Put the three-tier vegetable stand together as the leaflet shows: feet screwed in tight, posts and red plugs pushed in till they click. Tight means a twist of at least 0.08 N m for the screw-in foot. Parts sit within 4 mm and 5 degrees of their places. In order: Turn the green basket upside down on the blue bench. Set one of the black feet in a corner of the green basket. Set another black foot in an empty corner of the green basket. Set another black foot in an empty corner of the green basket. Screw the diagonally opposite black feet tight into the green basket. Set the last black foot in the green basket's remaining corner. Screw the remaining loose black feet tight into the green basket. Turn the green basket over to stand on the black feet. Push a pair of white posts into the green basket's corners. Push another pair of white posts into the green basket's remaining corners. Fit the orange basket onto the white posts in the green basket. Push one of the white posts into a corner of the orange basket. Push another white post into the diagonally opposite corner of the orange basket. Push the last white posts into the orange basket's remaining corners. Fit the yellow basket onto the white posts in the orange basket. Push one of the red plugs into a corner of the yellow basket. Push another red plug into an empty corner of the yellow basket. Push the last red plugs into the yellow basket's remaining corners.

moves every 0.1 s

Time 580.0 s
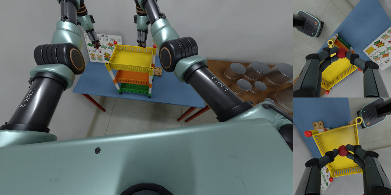C563 R494594392500600500468500405017t500483644i512517646m488517645e524557324 L422594390499600499446500584016t500517644i512483646m488484645e431557316

B464540450
B468535456
B474528464
B479523471
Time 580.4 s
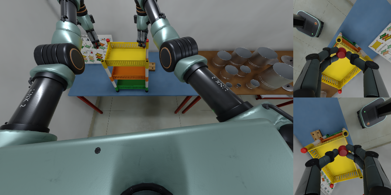C563 R494594392500600500468500405017t500483644i512517646m488517645e525556323 L422594390499600499446500584016t500517644i512483646m488484645e432557316

B484517479
B490510486
hold
hold
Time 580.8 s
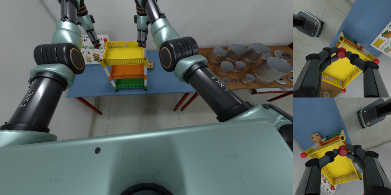C563 R494594392500600500468500405017t500483644i512517646m488517645e525556321 L423594390499600499446500584016t500517644i512483646m488484645e432556315

hold
hold
hold
hold
